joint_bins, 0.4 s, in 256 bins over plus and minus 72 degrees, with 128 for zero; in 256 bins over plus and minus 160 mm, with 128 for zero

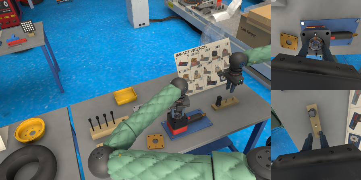R joints 78 60 -85 133 -98 90 -7, 564 -231 134, 0 0 -100, 98 -19 0, 24. L joints 74 48 -81 127 79 -94 52, 599 135 121, 0 0 -100, -44 -90 0, 42. Torso joints 660. Camera 3 675 1035, 66 -33 -67, -52 -85 -9

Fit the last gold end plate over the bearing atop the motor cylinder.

128 128 128 128 128 128 128 55 130 128 130 129 131 126 128 109 128
